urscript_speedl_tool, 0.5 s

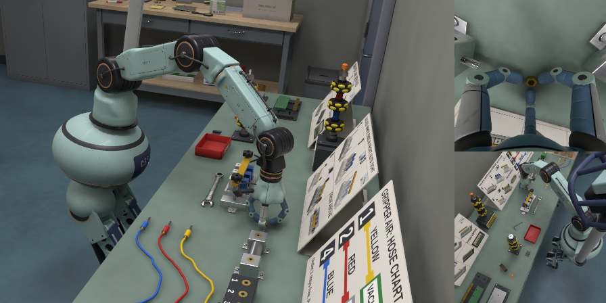R 162 751 1162, -1 100 1, 24 -1 97, 29, tips 0 -22 132, 19 11 132, -19 11 133. Base. Camera 755, 3 42 91, 100 -8 0

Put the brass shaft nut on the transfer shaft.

speedl(in_tool([0.000, 0.000, 0.004, 0.00, 0.00, 0.00]), a=5)
rq_move(223)
set_thumb([0.000, 0.013, 0.000])
set_index([-0.008, -0.006, 0.000])
set_middle([0.010, -0.007, 0.000])
set_base([0.000, 0.000, 0.000])
